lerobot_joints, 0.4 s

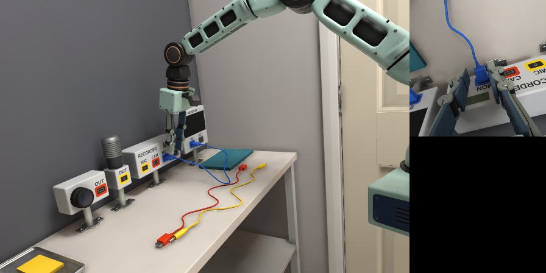R joints -18 41 9 70 -9 54 9, 650 257 126, 24 8 -97, -32 95 0, 31. Torso joints 330. Camera -178 712 360, 80 -55 -23, -59 -80 -13
{"j1.pos": -17.9, "j2.pos": 41.4, "j3.pos": 8.8, "j4.pos": 70.3, "j5.pos": -8.9, "j6.pos": 54.3, "j7.pos": 9.3, "grip.pos": 22, "t1.pos": 330.2}

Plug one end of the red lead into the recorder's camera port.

{"j1.pos": -20.9, "j2.pos": 33.7, "j3.pos": 3.1, "j4.pos": 81.6, "j5.pos": -8.8, "j6.pos": 51.9, "j7.pos": 25.5, "grip.pos": 26, "t1.pos": 330.2}
